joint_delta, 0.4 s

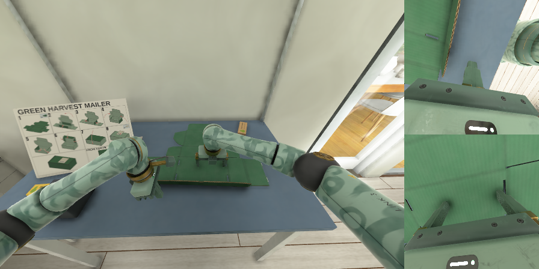R joints 80 11 -83 71 89 -97 90, 592 -42 16, 20 0 -98, 0 -100 0, 109. L joints 54 39 -50 121 112 -128 25, 418 149 69, -1 -18 -98, -100 -6 2, 0. Torso joints 257. Base. Head 0 39. Camera 184 0 523, 78 0 -63, 0 -100 0

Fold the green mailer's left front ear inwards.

R488496497487490515484501 L482480536375441532566501 B500500500 E499500
